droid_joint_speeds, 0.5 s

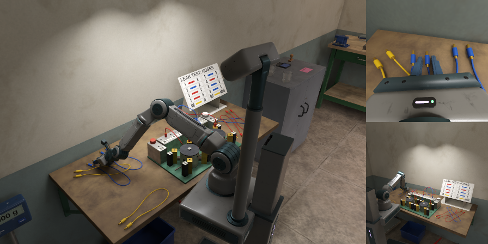R joints 6 65 24 88 24 -31 140, 798 111 19, 83 6 -56, 8 -100 1, 23. Torso joints 583. Base. Camera -320 988 1094, 45 -73 -52, -85 -53 1

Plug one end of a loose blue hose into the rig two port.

[0.01, -0.12, 0.01, 0.08, 0.05, 0.03, -0.02, 1.00, 0.000, 0.000, 0.000, 0.000]
